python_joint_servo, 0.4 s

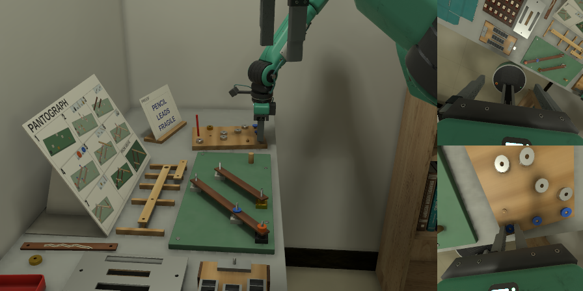R joints 23 96 -72 111 -107 44 -138, 307 -572 817, 0 -1 -100, -30 -95 1, 19. L joints 91 26 -65 108 100 -114 84, 493 73 1237, 0 0 -100, 0 -100 0, 110. Torso joints 718. Base. Camera 723 698 1361, -20 -90 -40, -98 21 0
right.servo_j([0.401, 1.671, -1.250, 1.945, -1.866, 0.760, -2.412])
right.gripper.move(0.019)
left.servo_j([1.593, 0.452, -1.134, 1.887, 1.738, -1.987, 1.475])
left.gripper.move(0.110)
torso.move(0.718)
base.move(0.000, 0.000, 0.000)

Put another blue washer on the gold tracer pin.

right.servo_j([0.410, 1.703, -1.236, 1.972, -1.841, 0.775, -2.423])
right.gripper.move(0.000)
left.servo_j([1.593, 0.453, -1.134, 1.888, 1.738, -1.987, 1.475])
